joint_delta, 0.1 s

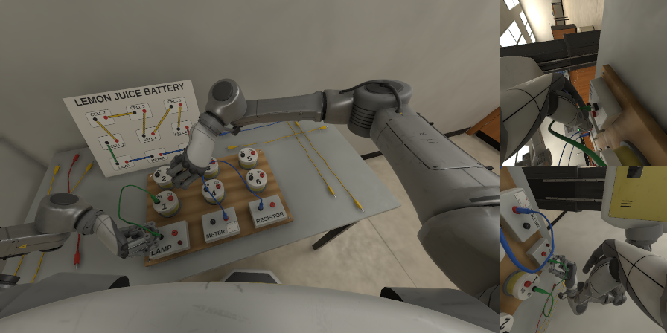R joints 80 23 -83 91 -33 58 25, 375 209 230, -16 81 -56, -98 -19 0, 11, tips 17 32 122, 18 70 123, 6 47 80, -11 44 71. L joints -7 93 -50 120 -28 52 -26, 269 277 75, 42 -76 -50, 88 48 0, 0, tips 18 -43 121, 19 -63 123, 7 -49 68, -11 -46 61. Torso joints 777. Base. Camera 127 6 616, 59 2 -81, 4 -100 0

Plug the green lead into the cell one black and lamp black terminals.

R500500500499500500500499t500500500i500500499m500500500r500500500 L503491496492493501502501t507473486i506527482m500501500r500500499 B500500500
